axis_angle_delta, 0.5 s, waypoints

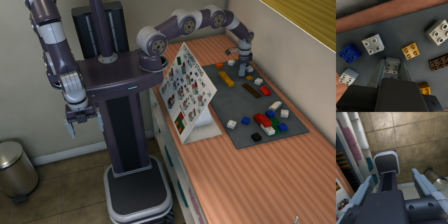R 321 -134 224, 0 0 -100, 0 -100 0, 94. L -82 711 27, 0 1 -100, 90 -44 0, 35. Base. Camera 1152 -14 975, -73 17 -66, 27 96 -6

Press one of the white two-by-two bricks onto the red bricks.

right position: 0.0 0.0 0.0; rotation: 0.97 0.24 -0.05 0.1
left position: 0.3 0.0 2.5; rotation: -0.80 0.60 0.04 0.3; gripper: 0.0
base: 0.0 0.0 0.0
